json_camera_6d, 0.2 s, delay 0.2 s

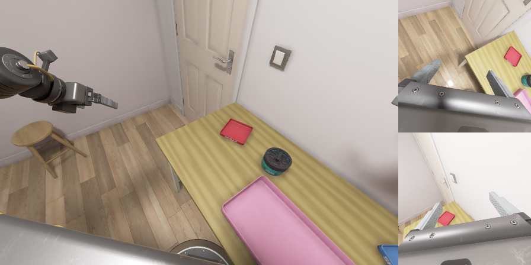R 495 -70 325, -2 -61 79, 100 -5 -1, 110. L -325 -88 482, 15 9 98, 99 3 -16, 110. Base. Camera 656, 0 -67 -74
{"right": {"position": [0.495, -0.070, 0.325], "rotation": [-0.048, -0.792, -0.609, 0.999, -0.051, -0.012], "gripper": 0.110}, "left": {"position": [-0.325, -0.088, 0.482], "rotation": [0.046, -0.995, 0.084, 0.987, 0.032, -0.156], "gripper": 0.110}, "base": [0.000, 0.000, 0.000]}

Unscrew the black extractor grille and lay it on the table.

{"right": {"position": [0.495, -0.070, 0.326], "rotation": [-0.047, -0.792, -0.608, 0.999, -0.051, -0.011], "gripper": 0.110}, "left": {"position": [-0.324, -0.088, 0.483], "rotation": [0.046, -0.995, 0.085, 0.987, 0.032, -0.156], "gripper": 0.110}, "base": [0.000, 0.000, -0.236]}
